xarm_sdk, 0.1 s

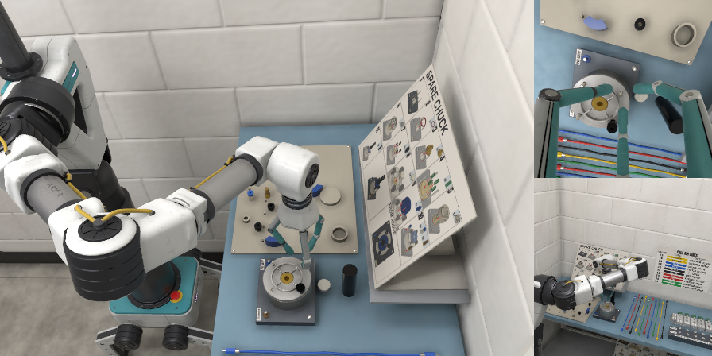R 549 -232 102, 0 -1 -100, 96 -28 0, 35, tips 0 -24 199, 20 12 199, -21 12 200. Base. Camera 591 -821 1073, -10 64 -76, 99 5 -9
arm.set_servo_cartesian([548.6, -231.6, 102.1, 179.9, 0.5, 74.0])
arm.set_gripper_position(170)
arm.move_thumb(0.0, -23.9, 199.1)
arm.move_index(20.5, 11.6, 199.4)
arm.move_middle(-20.9, 12.0, 199.5)
base.move(0.0, 0.0, 0.0)

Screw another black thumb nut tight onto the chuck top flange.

arm.set_servo_cartesian([549.3, -210.5, 97.8, 180.2, 0.3, 91.5])
arm.set_gripper_position(168)
arm.move_thumb(0.0, -24.0, 199.0)
arm.move_index(20.5, 11.7, 199.4)
arm.move_middle(-21.4, 12.2, 198.9)
base.move(0.0, 0.1, 0.0)
